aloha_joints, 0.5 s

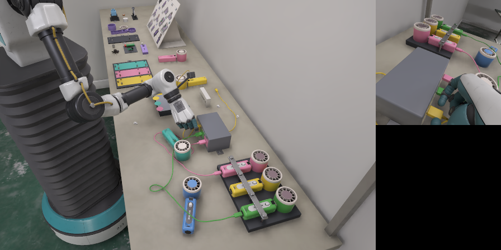R joints -13 34 98 -11 -89 132, 316 -541 37, 34 -19 -92, -46 -89 2, 11, tips 18 28 107, 18 64 109, 7 45 62, -10 43 56, -22 42 51. Torso joints 410. Base. Camera -276 -1050 729, 55 51 -66, 69 -73 1
[-0.221, 0.585, 1.712, -0.186, -1.550, 2.310, 0.12, 0.018, 0.028, 0.107, 0.018, 0.064, 0.109, 0.007, 0.045, 0.062, -0.010, 0.043, 0.056, -0.022, 0.042, 0.051, 0.410, 0.000, 0.000, 0.000]

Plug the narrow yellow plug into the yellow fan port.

[-0.325, 0.685, 1.898, -0.101, -1.664, 2.376, 0.11, 0.018, 0.029, 0.106, 0.018, 0.065, 0.108, 0.007, 0.044, 0.074, -0.010, 0.041, 0.065, -0.021, 0.039, 0.058, 0.410, 0.000, 0.000, 0.000]
